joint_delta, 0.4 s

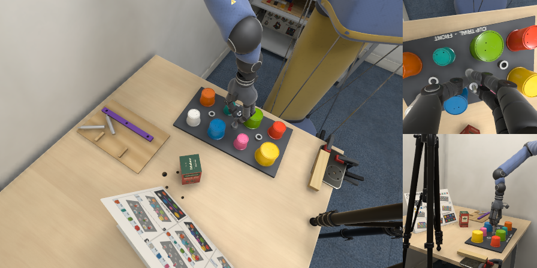R joints 65 95 -102 135 -55 -22 73, 342 -500 95, 6 8 -100, 66 74 10, 1, tips 0 -13 176, 15 11 178, -15 10 178. Torso joints 772. Base. Camera 831 -668 783, -49 4 -87, -4 100 7

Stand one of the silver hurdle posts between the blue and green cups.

R491495494493515494493499t500505498i500495498m500496498 B500500500
